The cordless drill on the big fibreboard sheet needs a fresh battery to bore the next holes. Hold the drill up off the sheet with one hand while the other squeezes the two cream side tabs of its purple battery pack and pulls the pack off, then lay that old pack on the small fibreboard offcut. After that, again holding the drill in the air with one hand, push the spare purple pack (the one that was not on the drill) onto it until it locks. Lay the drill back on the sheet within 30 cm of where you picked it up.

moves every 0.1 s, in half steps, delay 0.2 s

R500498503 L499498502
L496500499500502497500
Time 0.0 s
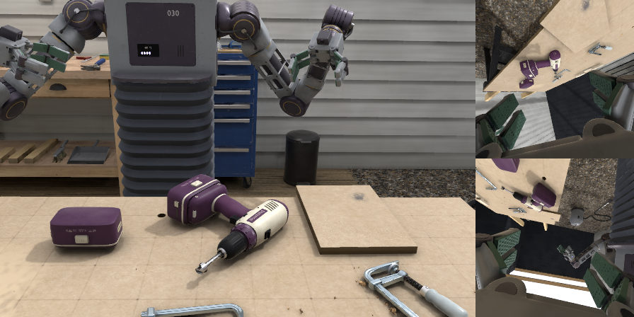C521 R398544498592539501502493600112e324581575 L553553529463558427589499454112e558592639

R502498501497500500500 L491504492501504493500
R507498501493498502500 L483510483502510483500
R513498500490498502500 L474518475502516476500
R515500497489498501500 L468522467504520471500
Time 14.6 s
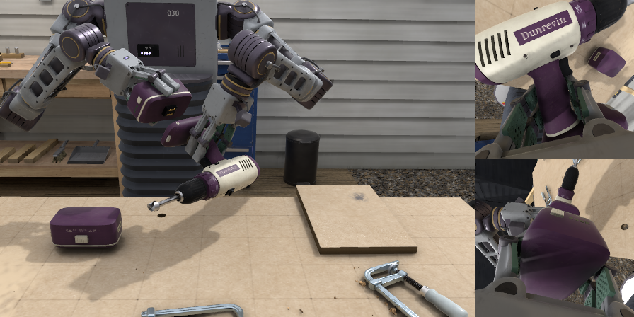C521 R459561486580554474455583533079e347583556 L488583469459590511434478428045e552561550

R485486514503504500500 L531528498484496481500
R487492512510508501500 L541546496480494475500
R491502508517514502500 L545562494478494470500
R493510502524520502500 L545568494478494470500
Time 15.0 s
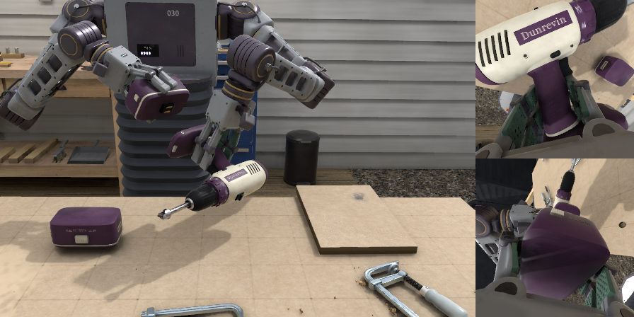C521 R457560487580554473456582536079e346582556 L492589468468595504434481428045e554561551

R496516499527524502500e518506494 L535570496481496473500
R496520499527524502500 L523566498481496476500
R496520502527526502500 L507556501482498482500e499514507
R494520500527528502500 L500546503485500484500e496510505
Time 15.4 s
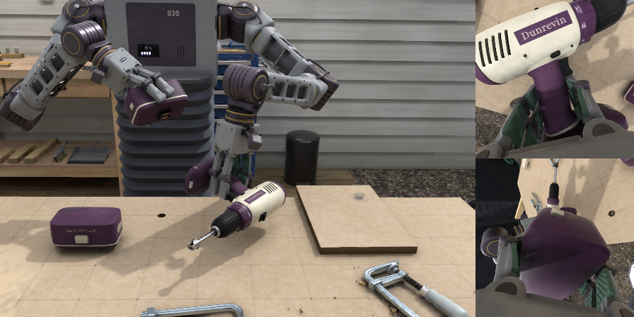C521 R457564487575561472462573556079e347583556 L501606466488599491433486427045e559564556

R494522500527528502500 L497534503488500487500e493508499
R494522500526528504500 L497524503488500490500e493508499
R496522502524528502500 L497510503488502492500e494506498
R496522502524530502500 L499502504490500494500e495502496
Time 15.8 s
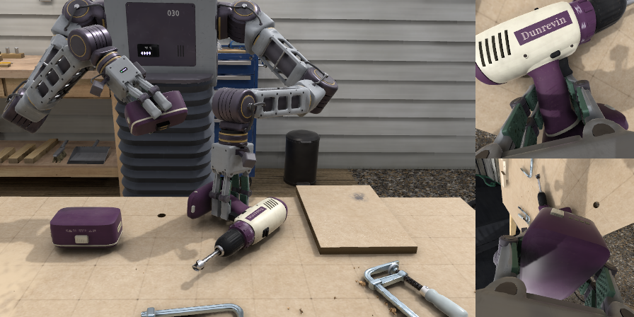C521 R456570486567568471474559577079e350584556 L502618466499599484432488428045e559567558

R496524502524530502500 L499498504
R496524499523530501500 L500496503496500499500
R496526499523532501500
R496526499521532503500
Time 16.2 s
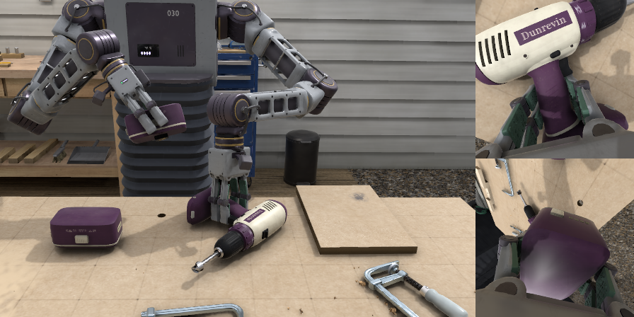C521 R456576486559575470492543590079e354586556 L502619466502598480431487429045e559567559

R497524500520532501500
R494524500520532501500
R494524500520532501500e526512504
R497524500517534502500
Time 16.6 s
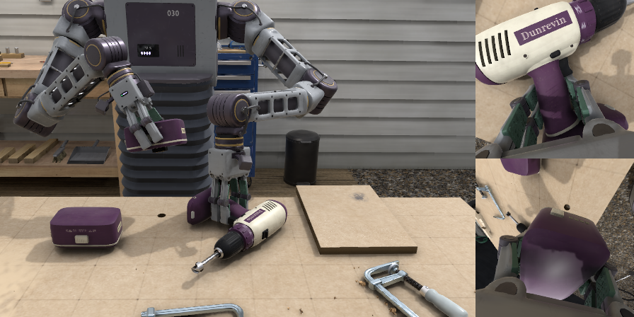C521 R455583485551580469515527595079e357587556 L502620466503598480431488429045e559567559

R497526500517534502500
R497528500517534502500
R496526499517536502500
R497526500514536502500e505494491
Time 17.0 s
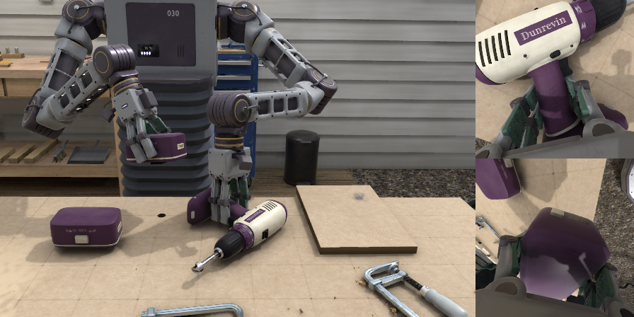C521 R455590484542586469538514591079e362590557 L502620466503598480431488429045e559567559

R496526502513536500500e493486486
R494528500511536502500e487480481
R494530500513536500500e486476477
R493530499511536502500e494482482
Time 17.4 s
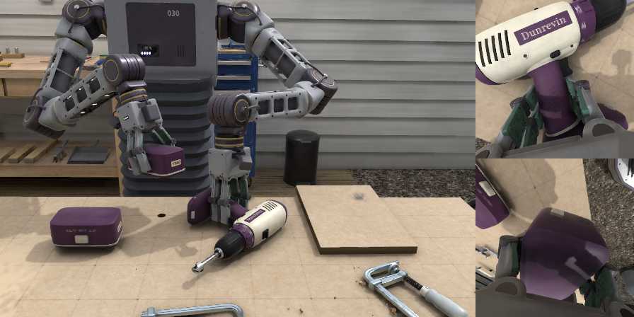C521 R454598484532589469562506579079e364590556 L502620466503598480431488429045e559567559

R494532500510534501500e500488487
R499534502510532501500e503490490
R497538500507528501500e504496495
R497538500504520501500e498496496
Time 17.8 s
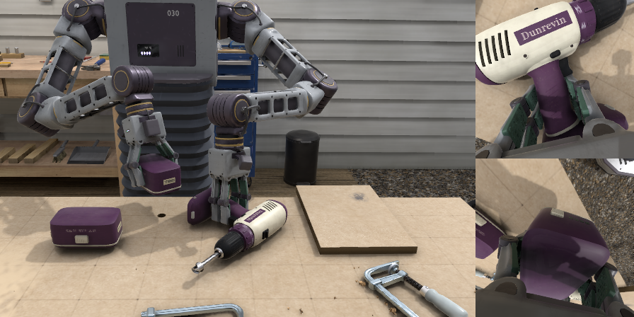C521 R454606483522593469580501560079e362586553 L502620466503598480431488429045e559567559

R497538503e490492494
R497532503500502500500e490494497
R496522505e494500500
R496512505
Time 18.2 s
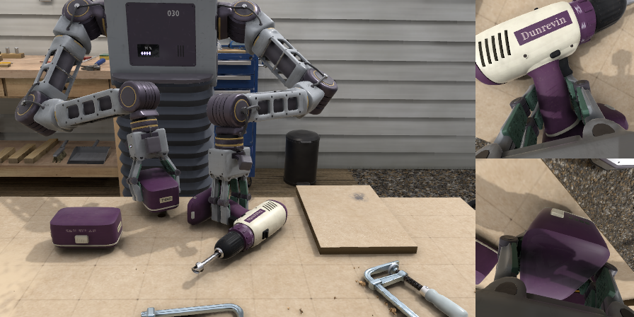C521 R454616483517594470587500550079e361585552 L502620466503598480431488429045e559567559

R497502503
hold
hold
R497494503500500500500 L497486503497500503500
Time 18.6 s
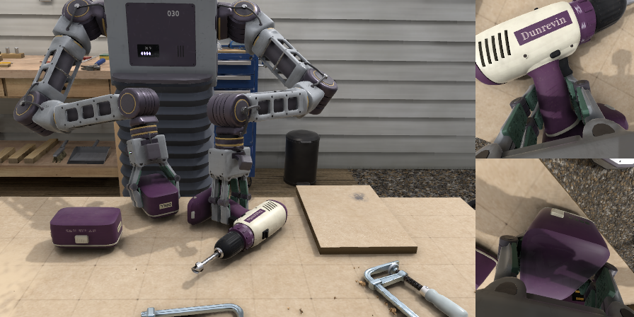C521 R453619483518594470587500550079e360586553 L502620466503598480431488429045e559568559

hold
L499488502
hold
R499496502500500500533 L499500502498500496529
hold
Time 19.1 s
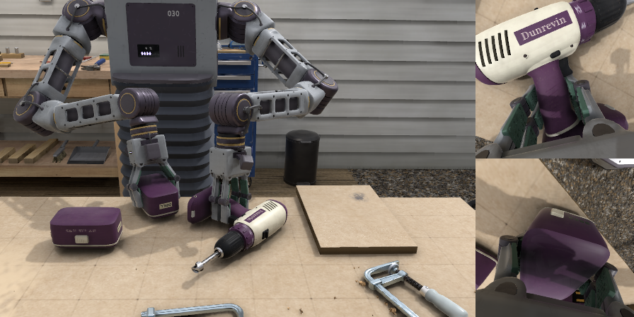C521 R453619483518594470587499550079e360586553 L502619467501598481431487429045e559567559

hold
hold
hold
hold
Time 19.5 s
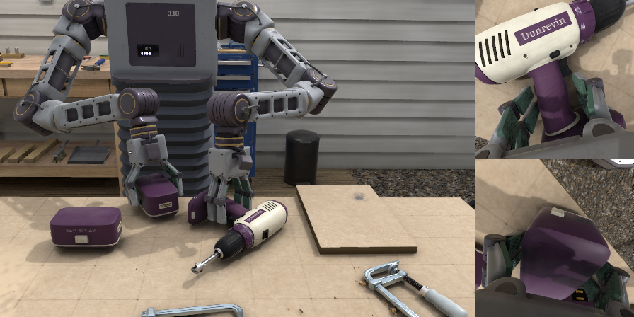C521 R453619483518594470587499549105e360585553 L502619466503598481431488429074e558567559

hold
R497488503 L499494502
R496474507 L499490502498498499500
R493448508 L499476502
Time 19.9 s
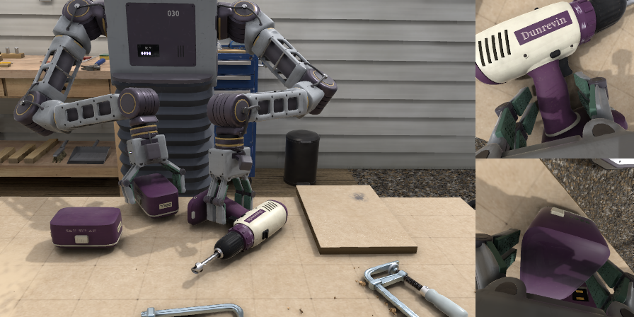C521 R453619483518594470587499550112e360585553 L502620466503598481431488429074e559568559

R491422508500498500500 L497462503
R483416498502492501500 L497452503
R478428486503484503500 L500448503
R468450470502474504500 L497448503
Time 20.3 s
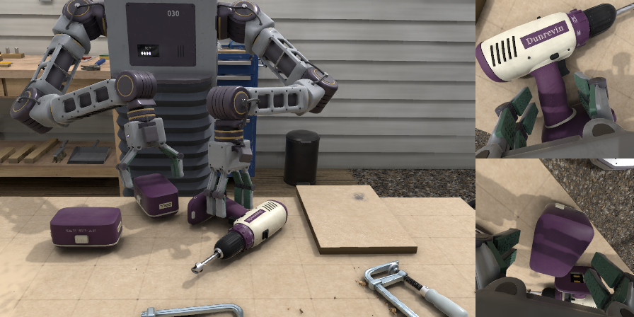C521 R452606484518594470586499551112e359583551 L502614466504598480431488429074e559567558

R461470456503466505500 L493448505500502497500
R458482448505462504500e489472482 L477454512497504495500
R458486448503462503500 L462458520492506493538
R458490451500462503500 L445466530488506490500
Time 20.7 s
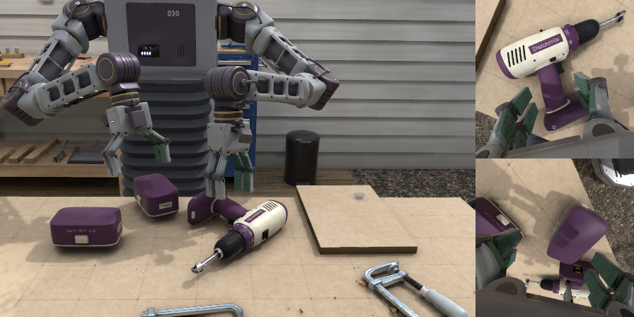C521 R446597476521595476574501568112e356576546 L501604467504598479430488429074e559564557

R458490451500462503500 L432472536486508485500
R459492449502462501500 L424480540485510484500e470500477
R458494448501462498500 L424484540485510484500e467498474
R458496448500460500500 L425488538485510484500
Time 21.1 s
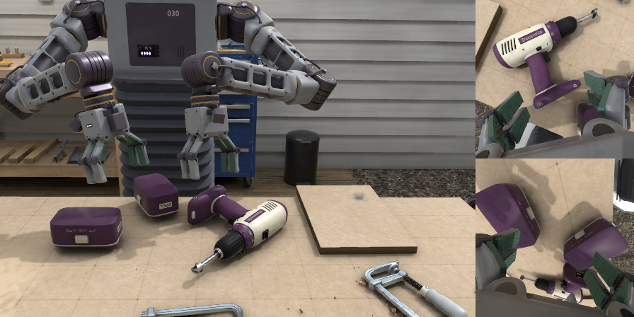C521 R437596465526595485551500586112e354570542 L488598473511595471425488434109e557563554

R459498449498460499500 L425488538486510483500
R459500449498462499500 L425490538486508483500
R458502451498462496500 L425492538486508483500
R464500456498466496500 L425496541486508483500
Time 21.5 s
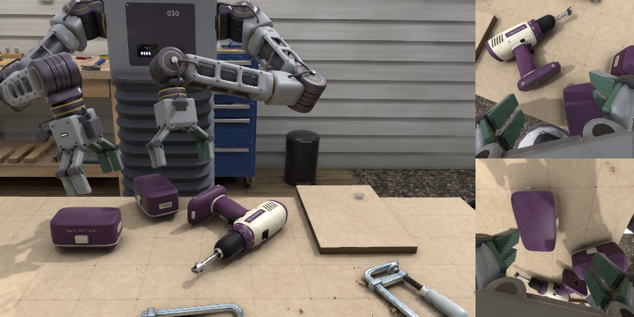C521 R428596453531595494524499597112e354564538 L472596481520589459420491441112e549564549

R470502464497472497500 L426500540486508483500e437500472
R481502479497482500500 L432502536487508484500e440498475
R491500489497492500500 L439504532489508485500e442500479
R497498497500498500500 L454504526494506489500e454502486
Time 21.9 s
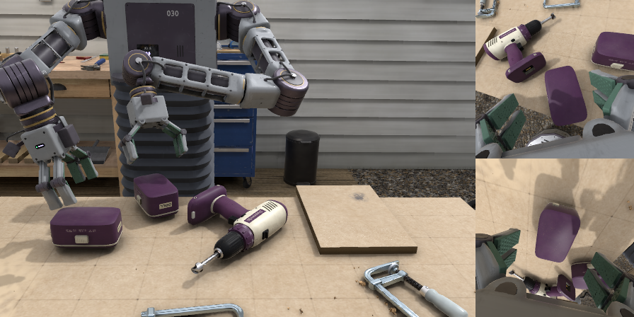C521 R421597444534594500500500600112e358558534 L456596488529581449415496447112e536565543

L473502516495504493500
R500496503499500502500 L489500506
L499500504
hold
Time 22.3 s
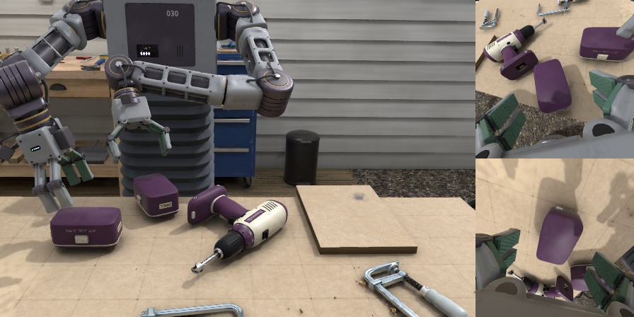C521 R420597443534594501498499600112e359556533 L447597492532576444413500450112e527565540

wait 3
R503496503
R504496501
hold
hold
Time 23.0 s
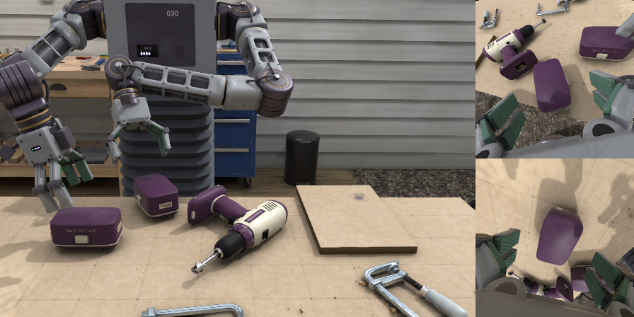C521 R420597443534594501498500600112e359556534 L447597493532576444413500450112e526565540

R502508507 L507508498500498500500
R503524508 L514520493
R506544508 L523536486500498500500
R510554506500500497500 L528546479500498500500
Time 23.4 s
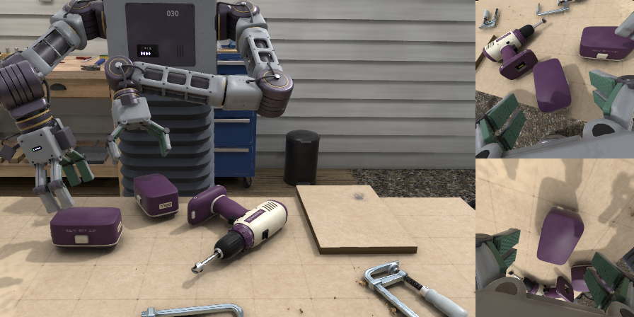C521 R421598443534594501498500600112e359557534 L448598492533576444414500450112e527565540

R515558507 L528548474
R519552506 L525544471e515504507
R517544504 L521538473500500500500e512500505
R513534503 L515530479
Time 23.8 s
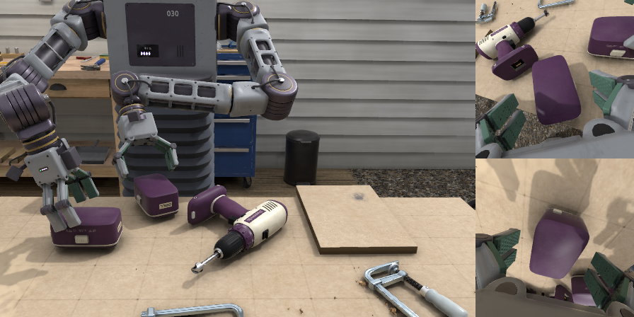C521 R422609444535594501498500600112e360561535 L453607488534576445414500448112e530568543

R510522503 L510522485
R507514504 L508514491
R503506503e518504497
L502500501
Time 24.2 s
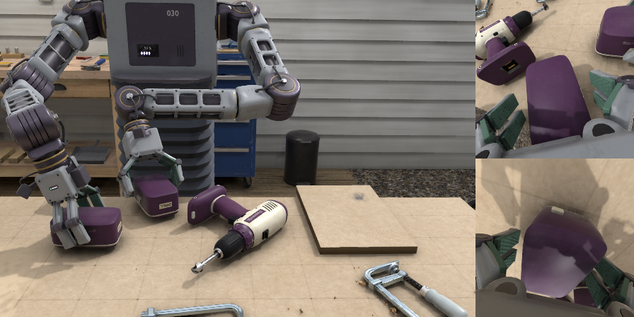C521 R425618444535594501498500600112e363563536 L456615482534576445414501448112e532568544

hold
R500494503499500502460 L502498501500500500460
R500494503500500500460 L500496500500500500460
R500496503500500500460 L500496500500500500460
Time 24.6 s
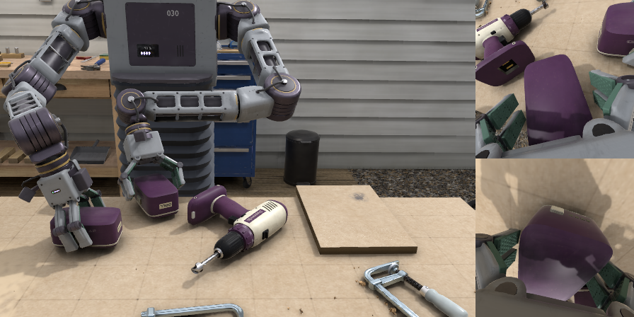C521 R426619444535594501498500600112e364564536 L457616482534576445414501448112e532569544

R500496503500500500460 L500496503500500500460
R500496503500500500460 L502498501500498500490
R500498503500500500490 L502498501500500500490
R500498503500500500490 L502498501500500500490
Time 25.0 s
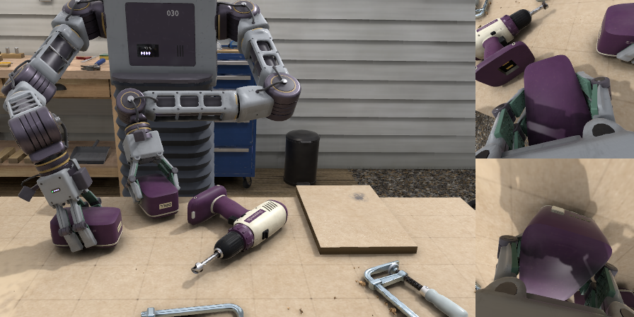C521 R426619444535594501498500600079e364564536 L457616482534576445414501449079e532569544

R500498503500500500490
hold
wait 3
R500492503 L502486501
R497482503 L503472503
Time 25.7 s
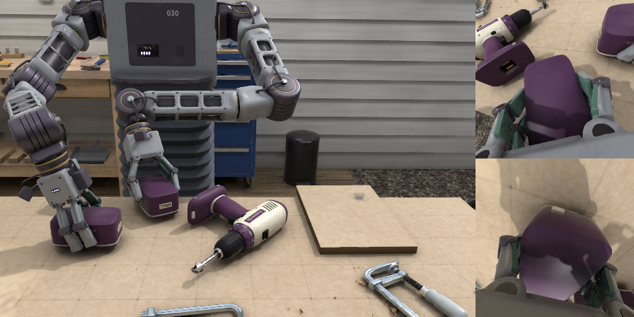C521 R426619444535594501498500600079e364564536 L457616482534576445414501448079e532569544

R492468503 L510448501499502502500
R490450505 L521430503e525472492
R487438510 L544422504500506500500
R485428514 L568426501500510500500
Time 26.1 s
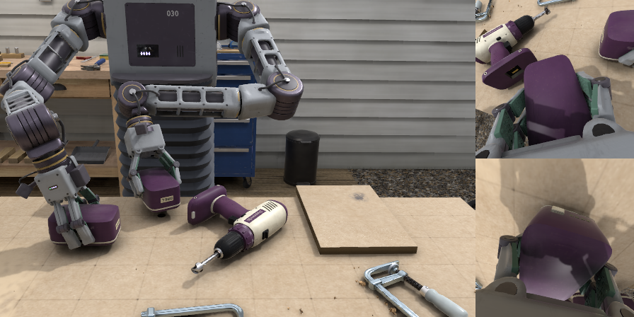C521 R424616444534594501498500600079e363564536 L458610481533577445414500449079e534567544

R483424517500498500500 L589438498500512500500
R489426519498496499500 L602448495500514500500e596462538
R499430523494490495500 L607458495501514498500e600458549
R508434528488484492500 L610464495501514498500e597460559
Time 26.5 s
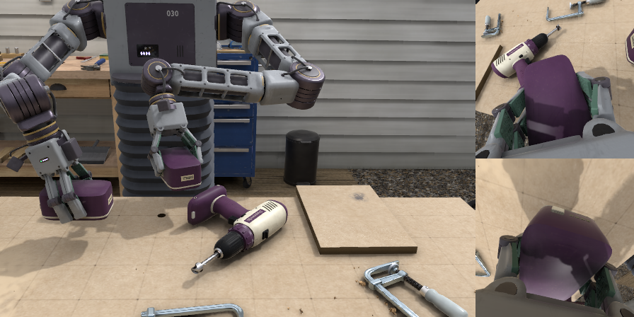C521 R421602447535594501497500600079e357561536 L473596481528577443410500456079e548561547

R518438531484478488500 L612470496500514500500e592462571
R525446535479474487500 L610478497500516500500e585464579
R531446535478472486500 L612484496500516500500e577458582
R531448535476472488500 L612488496500514500500e569454583
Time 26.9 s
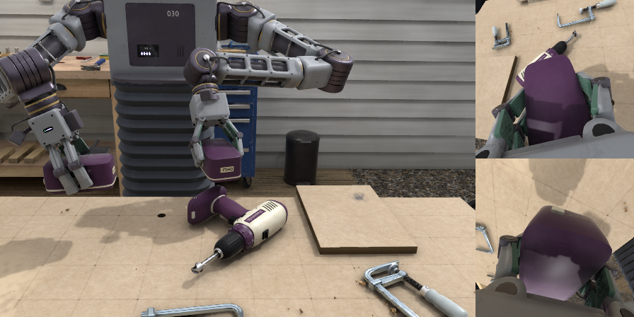C521 R424590452541591496485511598079e350561538 L497590479521578441406500466079e570552560

R529446533476472488500 L610492495498514499500
R528446535475472489500 L610498495498516499500
R528446535474472488500 L612506496498516499500
R528448535474474488500e495514512 L612510496498514499500
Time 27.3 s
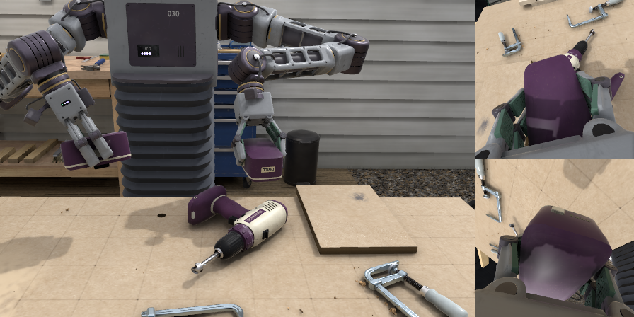C521 R431580459550586489467531589079e346563541 L521590478514578438402500478079e585543579

R528448535472476489500 L606518496498514499500
R529446533471476491500 L602526495500514500500
R527446533471476491500 L595538497500512500500
R527446533471476491500 L581546498497510500500
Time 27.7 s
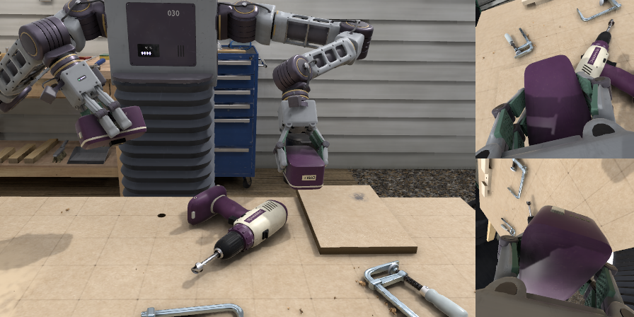C521 R438570466559579482454551573079e343566544 L545594476507577437401500490079e593534596

R528448535470478492500 L555550500497508500500
R528446535467478493500 L533548502
R525448535468478494500 L510538503501502498500
R522452532471482494500 L499530504
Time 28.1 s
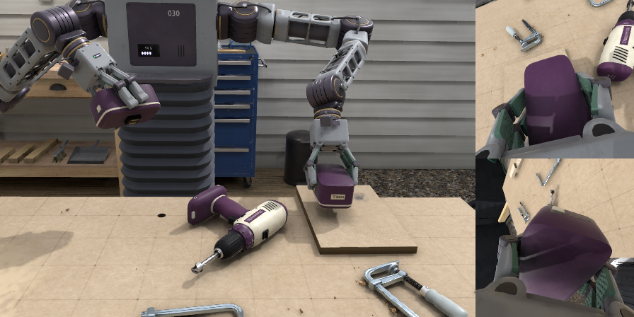C521 R444560472567570476447568551079e341566546 L561605475502576435400500497079e594532603

R518460526477486493500 L495516503
R510470519483490496500 L496508505
R505482510 L496508505
hold
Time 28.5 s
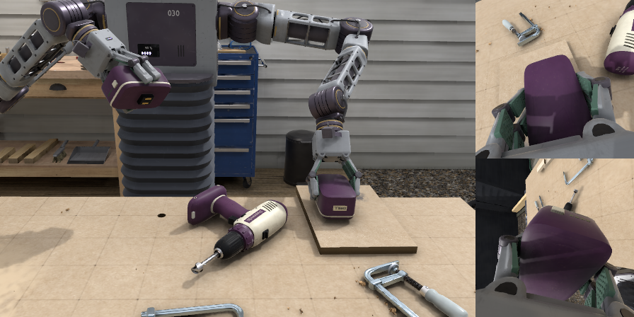C521 R449551478573562471445578529079e339567547 L562610475502576435400501498079e594533602

hold
hold
hold
hold
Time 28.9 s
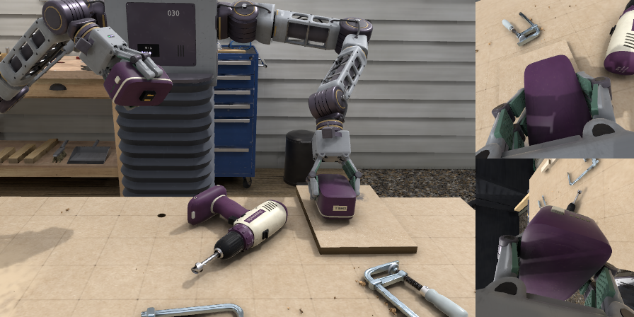C521 R450551478573562471445579527079e340567547 L562610475502576435400501498079e594534602

hold
R495494503
hold
hold
R496494502
hold
hold
L497494503500500500500
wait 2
